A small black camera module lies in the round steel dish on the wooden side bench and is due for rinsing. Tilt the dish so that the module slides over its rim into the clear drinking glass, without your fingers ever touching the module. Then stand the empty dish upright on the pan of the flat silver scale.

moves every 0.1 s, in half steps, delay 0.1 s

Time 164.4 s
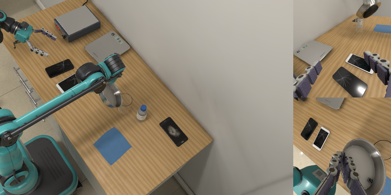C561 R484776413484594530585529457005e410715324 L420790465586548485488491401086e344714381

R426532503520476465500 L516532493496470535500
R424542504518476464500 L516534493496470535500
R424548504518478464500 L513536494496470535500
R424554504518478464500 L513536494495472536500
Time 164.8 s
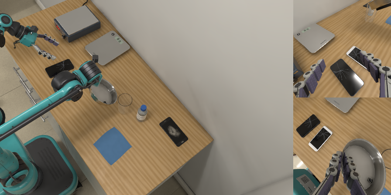C561 R469784414501591541596511474005e396715310 L423797464574567499510488401086e340715374

R426560503519478467500 L509538496495472536500
R428566504519476467500 L509538496497470537500
R433572503517476466500 L506540497498470536500
R441574503518476464500 L505538496496470535500
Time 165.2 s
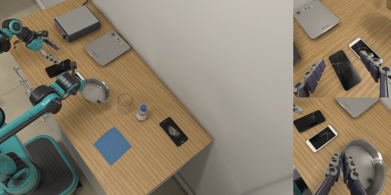C561 R456796416513584553599492488005e388717298 L425805463556583509531490405086e338715374

R449576500518476464500 L502538497496472535500
R457578498519478467500 L502538497496472535500
R465578496516480468500 L499536497496474535500
R475574495510486478500 L499528497496476530500
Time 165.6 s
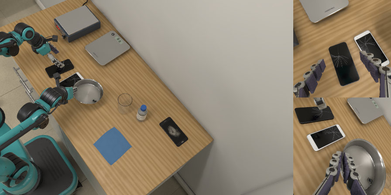C561 R449809416521575563597474499005e388718294 L426811463537592514546495411086e340715380

R483568497504492489500 L497522498496480523500
R492552498 L498512499496488514500
R497536498 L498504499
hold
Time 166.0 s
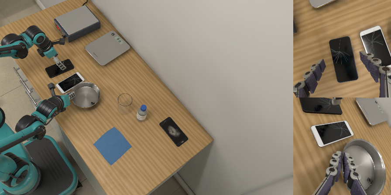C561 R447822416523571567595468502005e394715303 L426816463523596515556500417086e344714384

hold
R499498497
hold
hold
